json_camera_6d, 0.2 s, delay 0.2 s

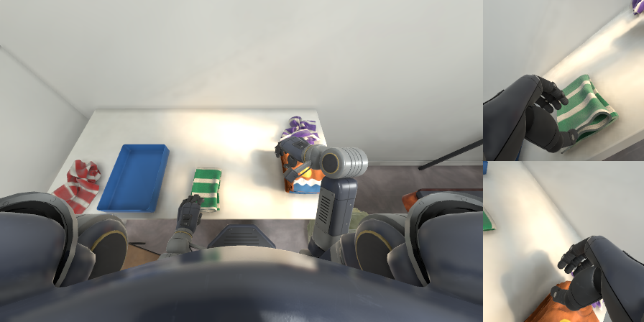R 147 -4 572, -4 40 92, -42 -84 34, 30, tips 15 24 124, 21 69 126, 4 69 126, -13 70 121, -27 72 109. L -167 192 657, 2 6 100, -5 100 -5, 42, tips 15 -18 124, 21 -76 126, 4 -75 125, -12 -76 122, -28 -78 109. Base. Head 0 62. Camera 746, 0 -47 -88
{"right": {"position": [0.147, -0.004, 0.572], "rotation": [-0.907, 0.371, -0.200, -0.420, -0.840, 0.344], "gripper": 0.030, "thumb": [0.015, 0.024, 0.124], "index": [0.021, 0.069, 0.126], "middle": [0.004, 0.069, 0.126], "ring": [-0.013, 0.070, 0.121], "little": [-0.027, 0.072, 0.109]}, "left": {"position": [-0.167, 0.192, 0.657], "rotation": [0.999, 0.045, -0.027, -0.046, 0.997, -0.054], "gripper": 0.042, "thumb": [0.015, -0.018, 0.124], "index": [0.021, -0.076, 0.126], "middle": [0.004, -0.075, 0.125], "ring": [-0.012, -0.076, 0.122], "little": [-0.028, -0.078, 0.109]}, "base": [0.000, 0.000, 0.000], "head": [-0.001, 1.081]}

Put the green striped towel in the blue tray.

{"right": {"position": [0.147, -0.004, 0.572], "rotation": [-0.907, 0.371, -0.200, -0.420, -0.840, 0.344], "gripper": 0.030, "thumb": [0.015, 0.024, 0.124], "index": [0.021, 0.069, 0.125], "middle": [0.004, 0.070, 0.125], "ring": [-0.013, 0.070, 0.121], "little": [-0.027, 0.072, 0.109]}, "left": {"position": [-0.167, 0.180, 0.657], "rotation": [0.999, 0.048, -0.021, -0.050, 0.996, -0.081], "gripper": 0.040, "thumb": [0.015, -0.018, 0.124], "index": [0.021, -0.075, 0.125], "middle": [0.004, -0.074, 0.125], "ring": [-0.012, -0.075, 0.122], "little": [-0.028, -0.078, 0.109]}, "base": [0.000, 0.000, 0.000], "head": [-0.001, 1.081]}
